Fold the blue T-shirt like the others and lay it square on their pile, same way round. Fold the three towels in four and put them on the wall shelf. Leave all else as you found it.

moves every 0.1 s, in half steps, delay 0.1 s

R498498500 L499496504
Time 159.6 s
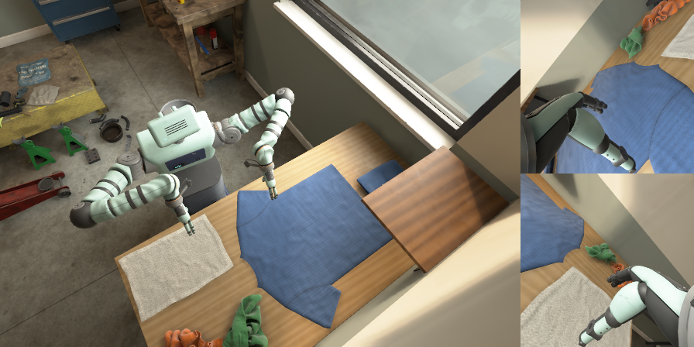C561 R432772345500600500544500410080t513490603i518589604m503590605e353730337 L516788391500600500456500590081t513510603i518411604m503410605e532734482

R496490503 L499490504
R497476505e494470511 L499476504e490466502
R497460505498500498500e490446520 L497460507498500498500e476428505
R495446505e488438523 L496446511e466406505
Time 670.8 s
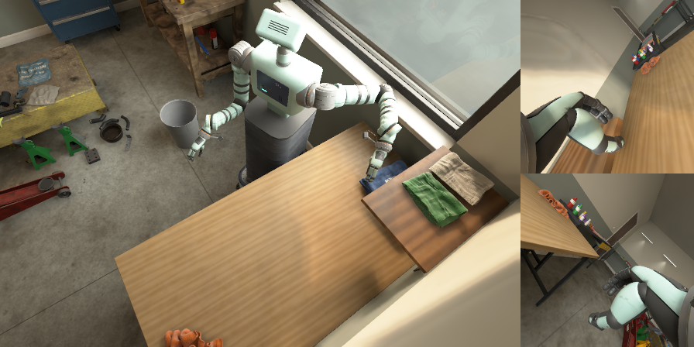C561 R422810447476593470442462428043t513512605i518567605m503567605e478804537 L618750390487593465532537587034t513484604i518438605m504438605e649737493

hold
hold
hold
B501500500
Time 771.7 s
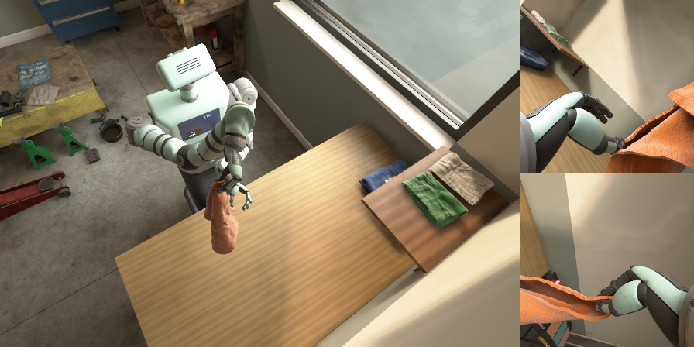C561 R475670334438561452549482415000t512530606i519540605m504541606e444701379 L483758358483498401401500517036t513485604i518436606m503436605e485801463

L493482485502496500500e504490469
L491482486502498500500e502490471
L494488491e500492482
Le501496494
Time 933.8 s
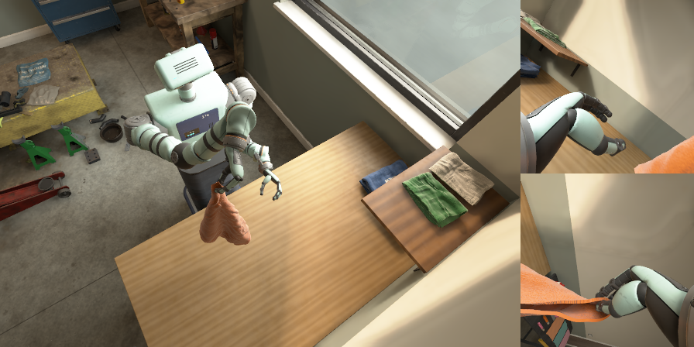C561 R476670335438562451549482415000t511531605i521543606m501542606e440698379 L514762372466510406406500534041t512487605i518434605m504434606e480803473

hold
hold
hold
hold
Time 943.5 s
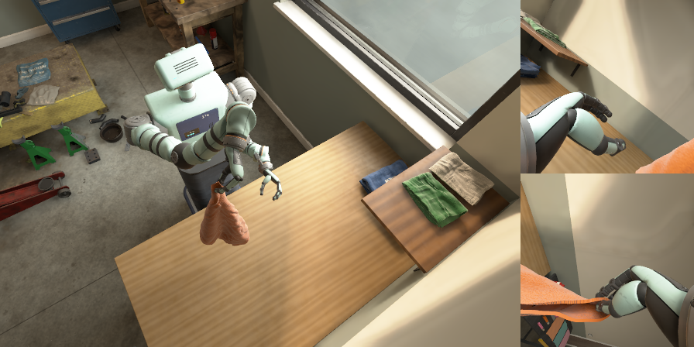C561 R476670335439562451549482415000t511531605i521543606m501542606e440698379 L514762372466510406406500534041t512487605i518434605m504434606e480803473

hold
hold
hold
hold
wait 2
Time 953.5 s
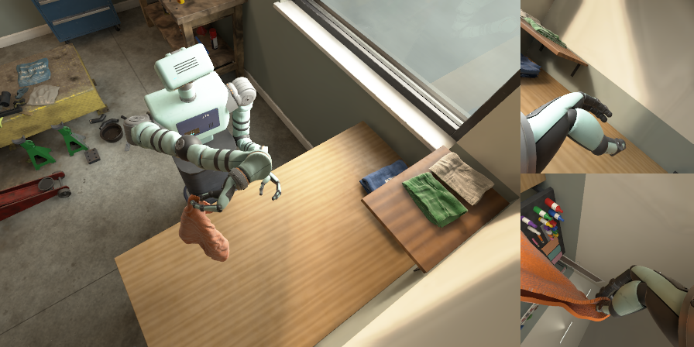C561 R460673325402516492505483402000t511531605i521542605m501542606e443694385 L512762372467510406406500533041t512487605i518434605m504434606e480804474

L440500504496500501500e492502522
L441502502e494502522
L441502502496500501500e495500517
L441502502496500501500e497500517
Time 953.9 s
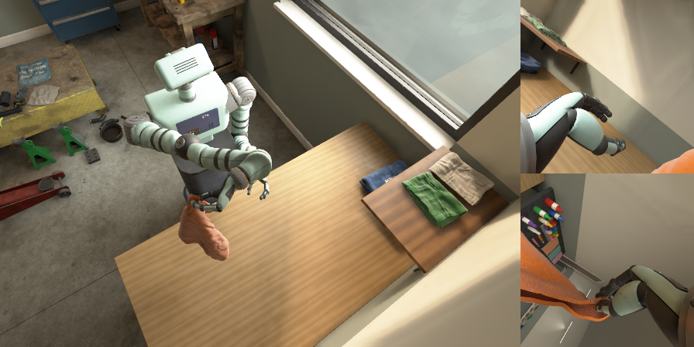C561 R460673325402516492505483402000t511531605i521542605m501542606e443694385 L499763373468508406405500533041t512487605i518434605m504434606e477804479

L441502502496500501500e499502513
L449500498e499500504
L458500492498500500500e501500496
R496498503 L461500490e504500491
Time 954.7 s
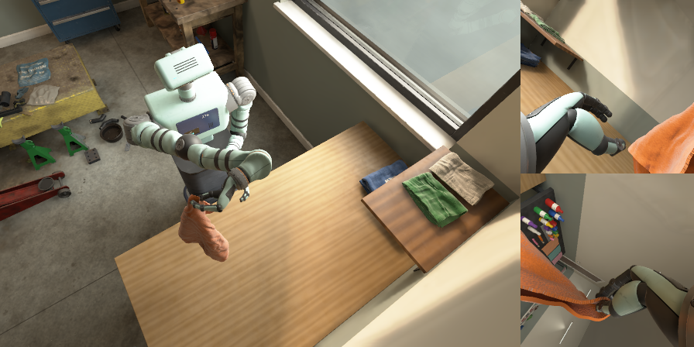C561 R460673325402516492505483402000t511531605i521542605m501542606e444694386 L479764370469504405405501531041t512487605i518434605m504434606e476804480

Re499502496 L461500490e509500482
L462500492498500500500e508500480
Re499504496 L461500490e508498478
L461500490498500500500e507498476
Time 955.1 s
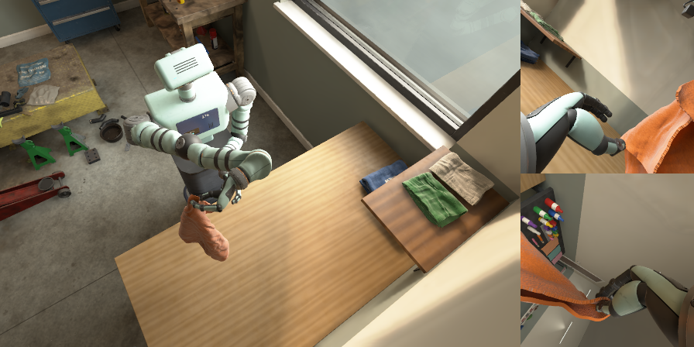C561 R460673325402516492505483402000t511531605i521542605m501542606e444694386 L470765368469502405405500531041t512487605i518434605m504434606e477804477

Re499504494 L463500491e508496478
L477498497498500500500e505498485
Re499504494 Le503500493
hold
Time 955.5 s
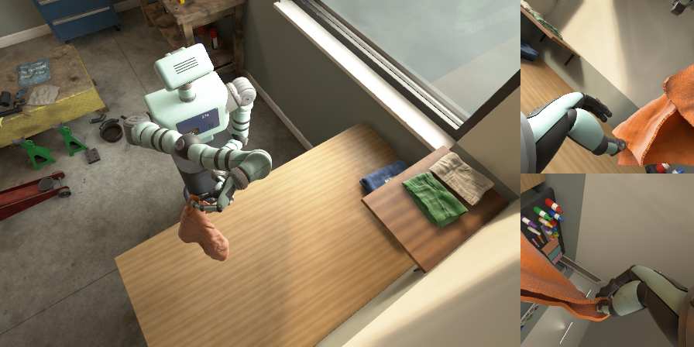C561 R460673325402516492505483402000t511531605i521542605m501542606e444694386 L463765366470500405405500530041t512487605i518434605m504434606e478803473

hold
hold
hold
L500498500
Re499506494
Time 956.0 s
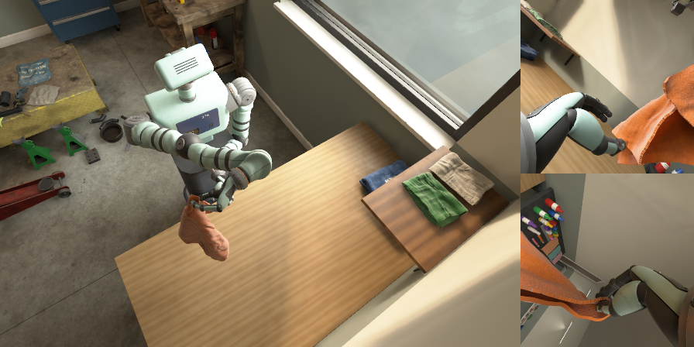C561 R460673325402516492505483402000t511531605i521542605m501542606e444694386 L463765366469500405405500531041t512487605i518434605m504434606e478803473

hold
hold
L498498502
hold
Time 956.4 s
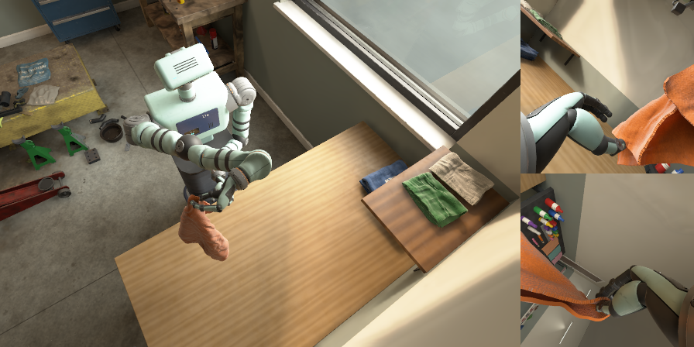C561 R460673325402516492505483402000t511531605i521542605m501542606e443695385 L464765365469500405405500531041t512487605i518434605m504434606e478803473

hold
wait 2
Le530500486
Re499504496 Le568496465
Le588488453
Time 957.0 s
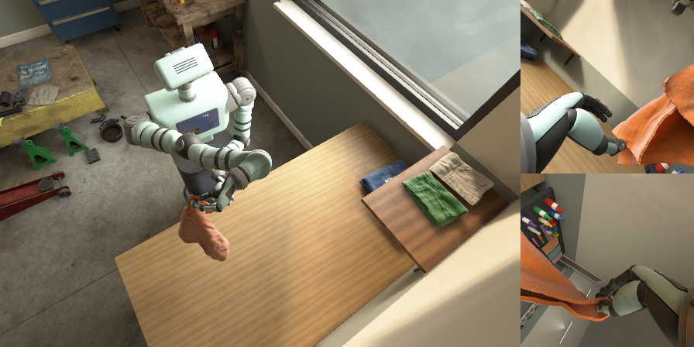C561 R460673325402516492505483402000t511531605i521542605m501542606e444694386 L463765366469500405405500531041t512487605i518434605m504434606e481803472

Re499504496 Le589478449
L498496498502500500500e577472445
Re499504496 L485496489505498497500e534476448
L473494479509498492500e491486455
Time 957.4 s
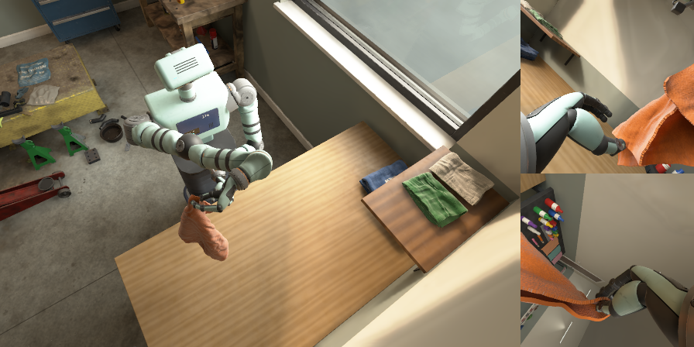C561 R461673325402516492505483402000t511531605i521542605m501542606e444694386 L463765365470501405405500530041t512487605i518434605m504434606e499799461

Re499502496 L468494472511498492500e470492461
L468494472511496492500e466492466
L472494473511498492500
L474496475509498492500
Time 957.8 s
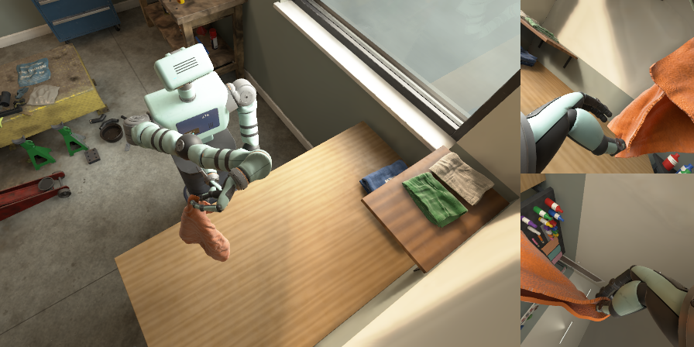C561 R460673325402516492505483402000t511531605i521542605m501542606e444694386 L457765359473510404404504528041t512487605i518434605m504434606e494797452

L479496476507498493500e489484466
Re498508492 L481498477507500494500e504478460
L483498475505500495500e508476460
Re499504496 L485498475505500495500e506474460
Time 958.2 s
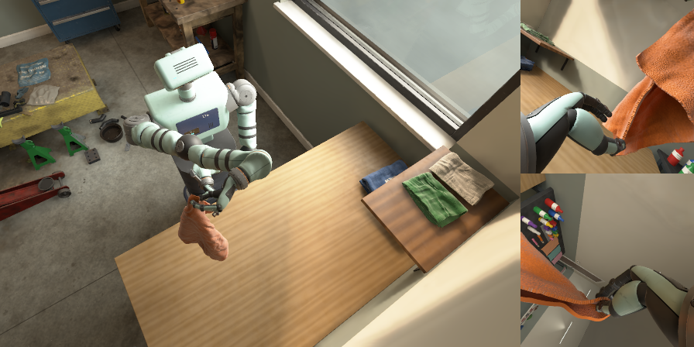C561 R460673325402516492505483402000t511531605i521542605m501542606e444695385 L452765353474516405404508527041t512487605i518434605m504434606e491793444

L483498477507500494500e504474462
Re499502496 L485498479505500495500e501476467
L494500481504498497500e499484478
Re499504496 L503502483e495490487
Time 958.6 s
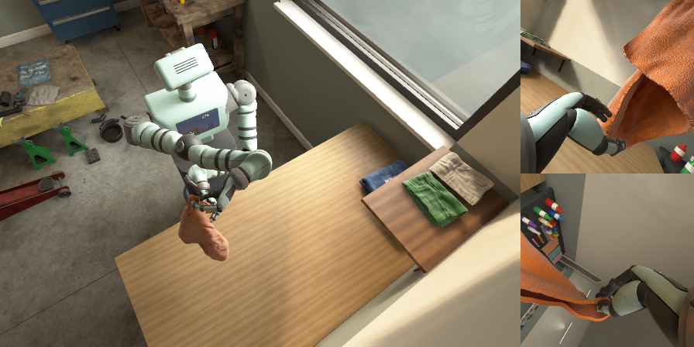C561 R460673325402516492505483402000t511531605i521542605m501542606e443695385 L449765347475521405404510527041t512487605i518434605m504434606e492788436

L505502485502496500500
L505502485
L505502485500498500500
L505500485500496500500
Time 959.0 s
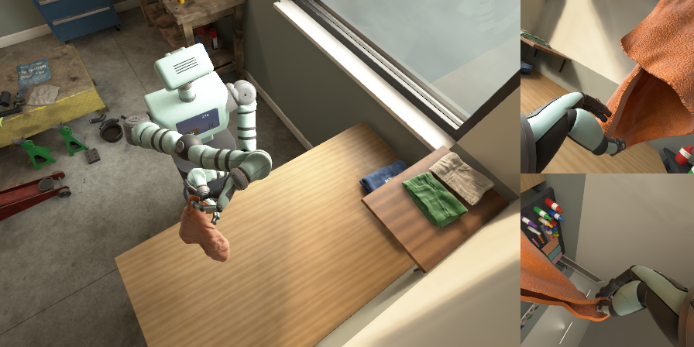C561 R460673325402516492505483402000t511531605i521542605m501542606e443695385 L451767343478522405404510525041t512487605i518434605m504434606e490786434

L505500483
L503502485502498500500
hold
L500498500
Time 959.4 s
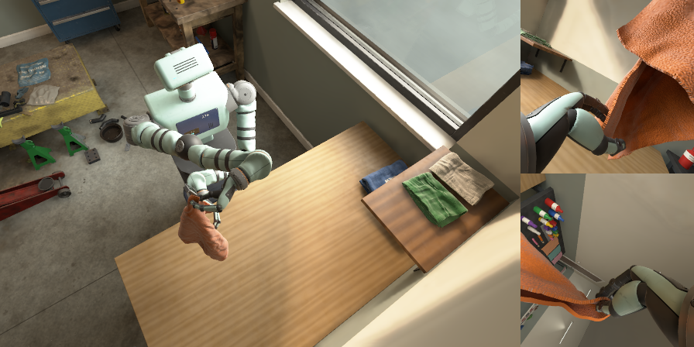C561 R460673325402516492505483402000t511531605i521542605m501542606e444695386 L452768339480523405403510523041t512487605i518434605m504434606e489785433

hold
hold
hold
hold
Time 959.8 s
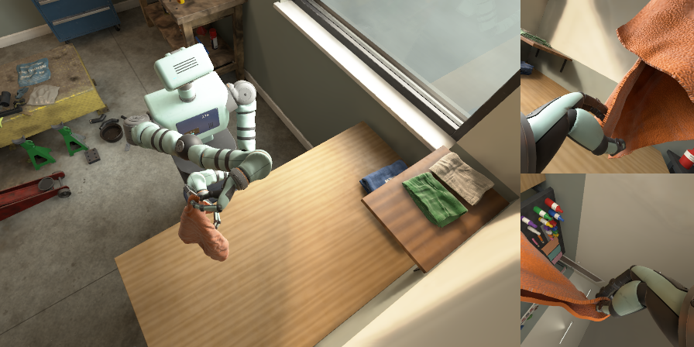C561 R460673325402516492505483402000t511531605i521542605m501542606e444695386 L452768339480523405403510523041t512487605i518434605m504434606e489784432

hold
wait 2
L498494502t500495500i500505500m500505500
hold
Lt500495500i500505500m500505500
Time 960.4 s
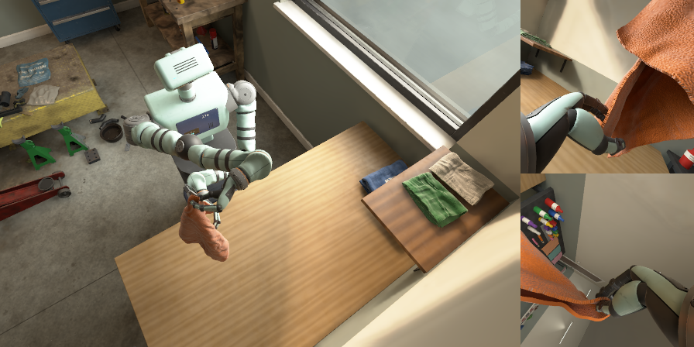C561 R460673325402516492505483402000t511531605i521542605m501542606e444695386 L452767339480523405403510523037t513486605i518436605m504436606e489784432

L500496502t500495500i500505500m500505500
Lt500496500i500505500m500505500
Lt500495500i500505500m500505500
Lt500495500i500505500m500506500
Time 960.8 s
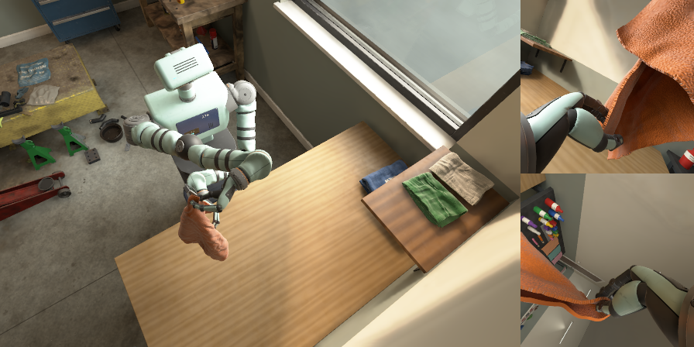C561 R460673325402516492505483402000t511531605i521542605m501542606e444695386 L452767339480523405403510523025t513480605i518443605m504442606e489784432

Lt500495500i500505500m500506500
Lt500495500i500505500m500506500
Lt500495500i500505500m500506500
Lt500495500i500505500m500506500
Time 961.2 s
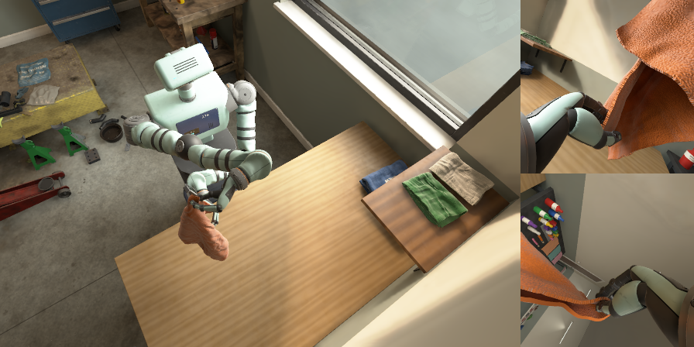C561 R460673325402516492505483402000t511531605i521542605m501542606e444695386 L452767339480523405403510523013t513475605i518448605m504449606e489784432

Lt500495500i500505500m500506500
Lt500495500i500505500m500506500
Lt500494500i500506500m499506500
Lt500494499i500506499m499506499
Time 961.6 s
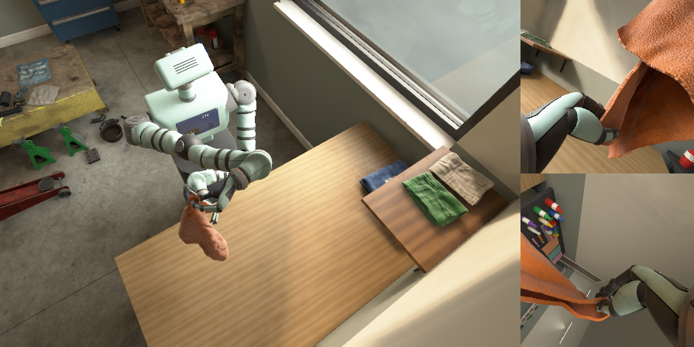C561 R460673325402516492505483402000t511531605i521542605m501542606e444695386 L452767339480523405403510523002t513470605i518454606m504456606e489784432

Lt500492499i500507498m500506499
Lt500492498i499506498m501504498
Lt501484494i499510496m501506496
Lt502476491i498516494m501509495
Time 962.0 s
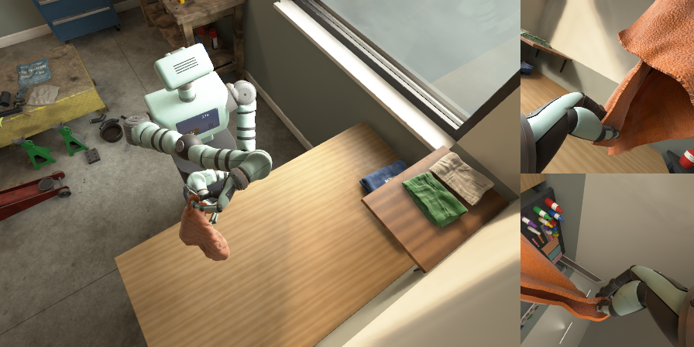C561 R460673325402516492505483402000t511531605i521542605m501542606e444695386 L452767339480523405403510523001t513470606i518455606m503458607e489784432

Lt503474489i498518493m501510495
hold
hold
hold
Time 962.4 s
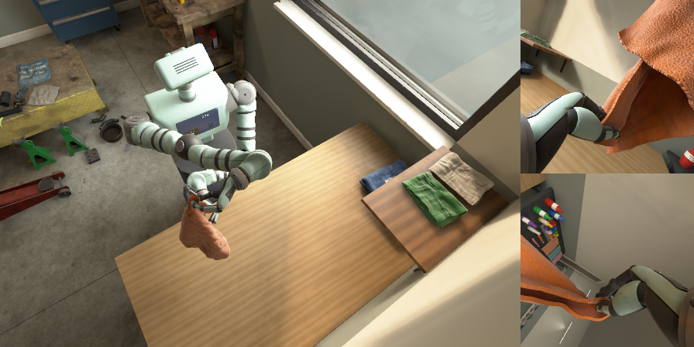C561 R460673325402516492505483402000t511531605i521542605m501542606e444695386 L452767339480523405403510523000t513470606i517457606m507459606e489784432

hold
hold
hold
hold
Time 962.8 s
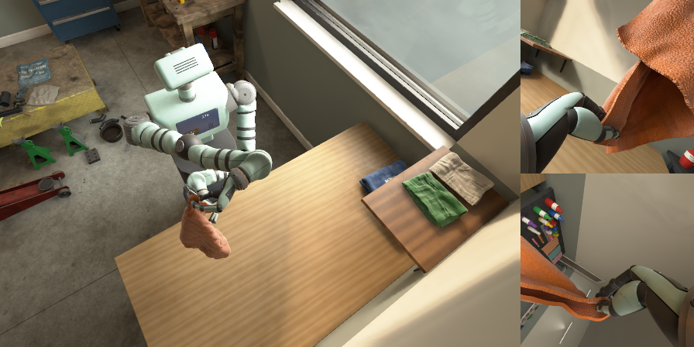C561 R460673325402516492505483402000t511531605i521542605m501542606e444695386 L452767339480523405403510523000t513470606i517457606m507459606e489784432

hold
hold
hold
hold
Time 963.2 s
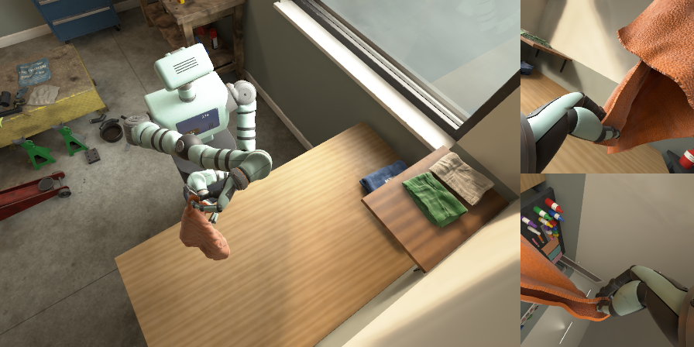C561 R460673325402516492505483402000t511531605i521542605m501542606e444695386 L452767339480523405403510523000t513470606i517457606m507459606e489784432

hold
hold
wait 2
R499498504496494491500 L512496508502500498500
R499500506490486480500 L527494513503500495500e535498501
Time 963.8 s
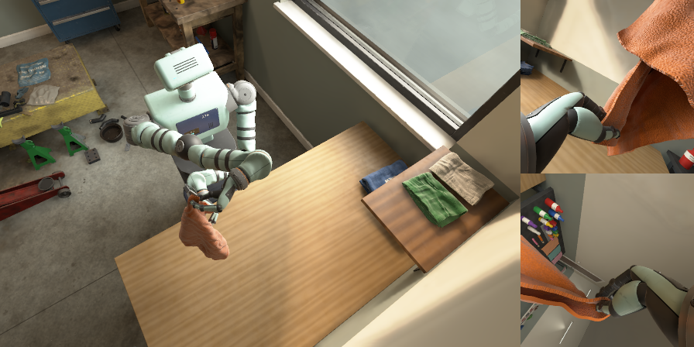C561 R460673325402516492505483402000t511531605i521542605m501542606e444695386 L452767339480523405403510523000t513470606i517457606m507459606e489784432

R495502505489484476500 L533494513505502493500e547492499
R497502505489486476500 L531494512505502495500e534500507
R499498506489486478500 L531494514505502495500e520510516
R498498509489486478500 L532494516505502495500
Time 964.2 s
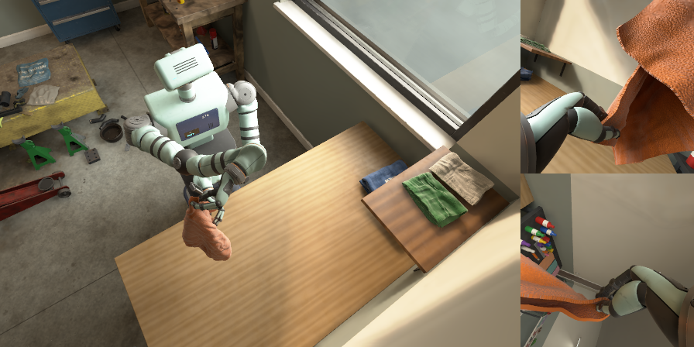C561 R461674325407531480512474404000t511531605i521542605m501542606e441704376 L458767341480527406404513524000t513470606i517457606m507459606e496784433

R497498507491486475500 L531494514505502495500
R499500504491486475500 L531494512505502495500
R499502504489486478500 L531496512505502493500
R499500504489486478500 L531496512505502493500
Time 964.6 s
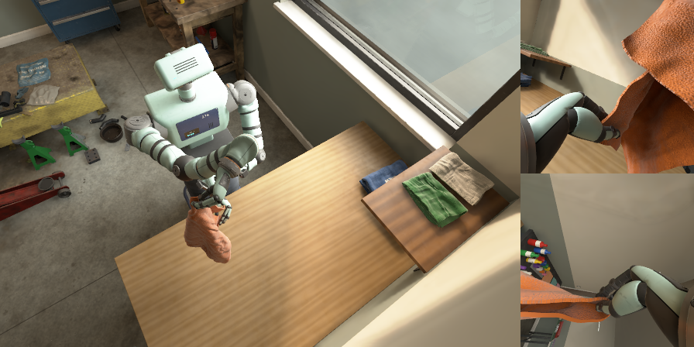C561 R461675325417546467517464408000t511531605i521542605m501542606e439710373 L466766344479532407405516527000t513470606i517457606m507459606e502786437

R499500504489486478500 L531494514505502495500
R497500507489486478500 L531494514503500495500e533496510
R497500505489486476500 L531496514503500495500e533492510
R499500504489484476500 L531494512505502495500e529496512
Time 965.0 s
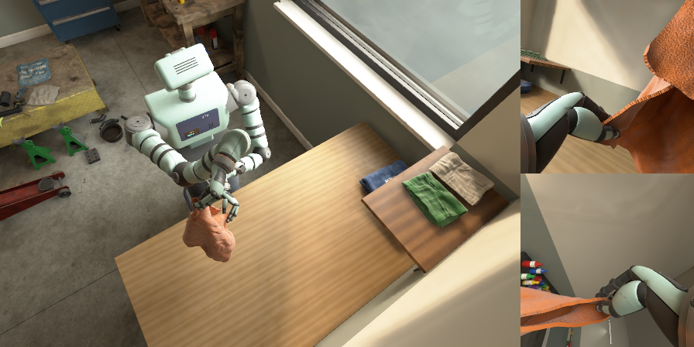C561 R461676325429554455520454413000t511531605i521542606m501542606e438715370 L472766346479536409406519529000t513470606i517457606m507459606e508786440

R499504504491484477500 L531494514507502494500e522502518
R497508505491486477500 L534494515507502493500e513510522
R497508505489486476500 L534492515507502493500e511510524
R497510505489486476500 L534492515507502493500e519504521
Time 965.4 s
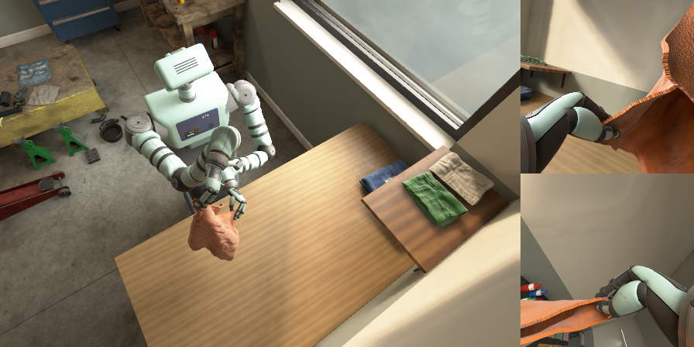C561 R462678325448562442520442421000t511531605i521542606m501542606e436721368 L481765349480541411408522531000t513470606i517457606m507459607e513787444

R497510505491486477500 L534492515507502493500
R497510505491486477500 L534494515507502493500
R497510505489484476500e473526479 L536494515507502493500
R499510504489484476500 L536492515507504493500
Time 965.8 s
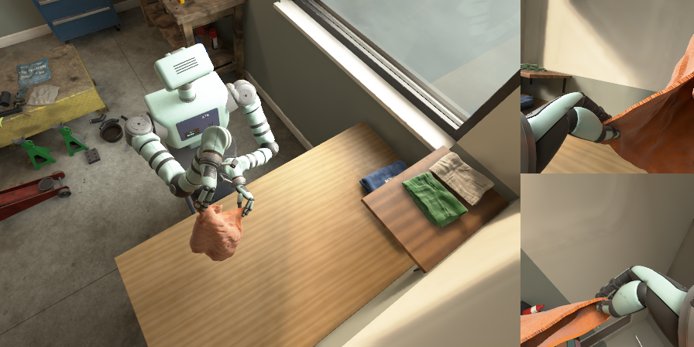C561 R462681325467565431517433428000t511531605i521542606m501542606e433728365 L489765352481547414409525534000t513470606i517457606m507459607e518787448

R496510503491486477500 L534492515507504493500
R496510503491486477500 L534492515507502493500e534486515
R497510505489484476500 L534492515507502493500e535484513
R499510504489484476500 L534492515507502494500t502473489e534484515
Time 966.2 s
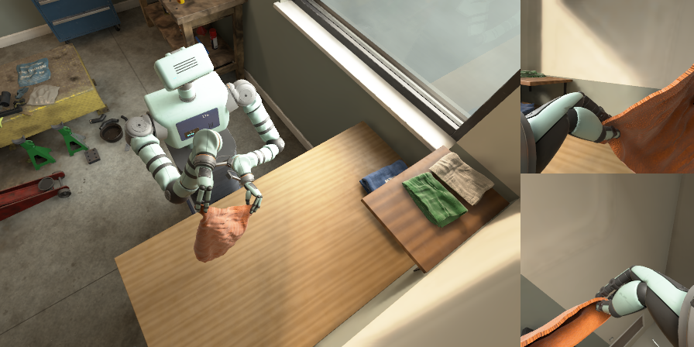C561 R463684326487563423513424436000t511531605i521542606m501542606e427734362 L497764356481552417412529538000t513470606i517457606m507459607e525784452

R496510503491486477500t504524490i495485493m503490495 L533494513507502494500
R496512503492486479500 L534492515507502493500
R496518503500488488500 L537488519510504490500
R496524503508490498500 L541482522512506487500e543468520
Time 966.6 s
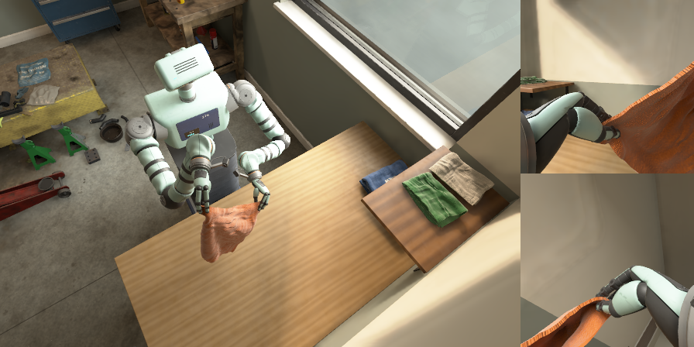C561 R464687326507557418506418443000t511531605i520543606m501542606e421742359 L505763359483557420414531541000t513471606i517457606m507459607e532781456

R498528502511492502500 L542478524512506487500e545462521
R498528502511492504500 L543480522512504487500e539462521
R496526503511490504500 L541480522514504487500
R496528503513490503500 L541480522514504487500
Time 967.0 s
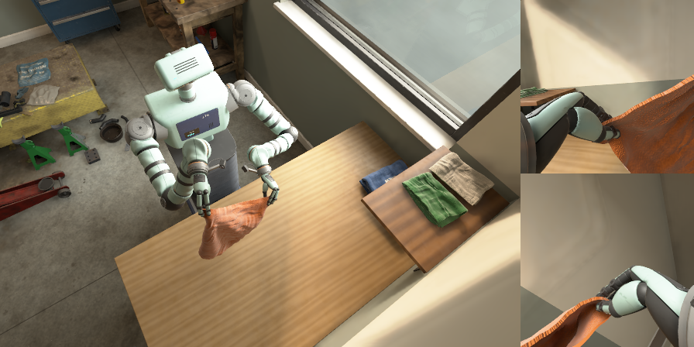C561 R464693326512563423511422438000t511531605i519543606m501542606e421747360 L515760363485566426419535547000t513471606i517457606m507459606e541773461

R496528503513492503500 L541478522511504485500
R496528503511492504500e495518503 L541478522511506485500
R496530503511492506500 L539480522514506487500
R496532503513492505500 L535480521516504487500
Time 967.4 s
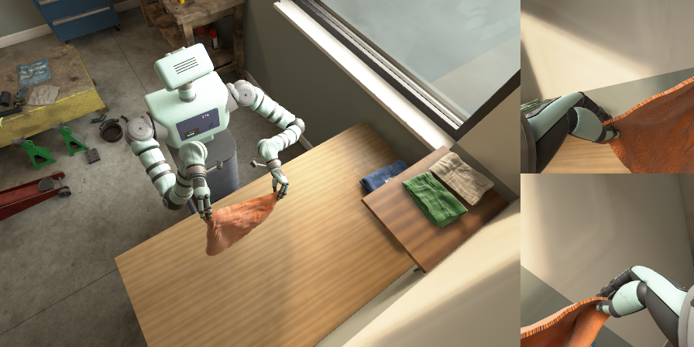C561 R464700327516570430517428432000t511531605i519543606m501542606e421752362 L525756368490574433425539554000t513471606i517457606m507459606e549765466

R495536507513490503500 L529480521516506487500e526454519
R492542510513490505500 L522482520516506487500e524452517
R490546510515490505500 L519482521517506484500e519458512
R490546510515490505500 L516480519517508484500
